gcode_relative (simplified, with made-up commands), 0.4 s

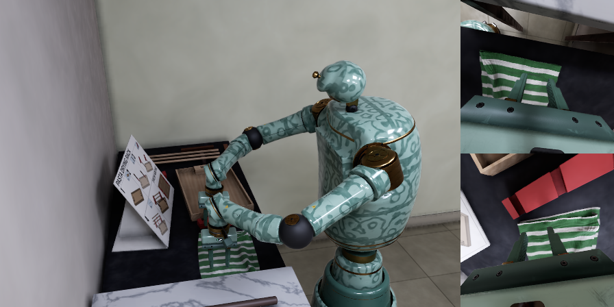R 537 -118 67, 10 0 -100, -100 -2 -10, 40. L 537 135 71, 3 1 -100, 100 -1 3, 41. Base. Camera 625 1337 1002, -10 -91 -41, -99 13 -3

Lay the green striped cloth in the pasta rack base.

T1 G91 G1 X24.3 Y-0.4 Z16.4 A-0.3 B5.4 C-1.6 S39.9
T2 G91 G1 X26.8 Y1.0 Z14.2 A-0.2 B1.4 C0.0 S40.5
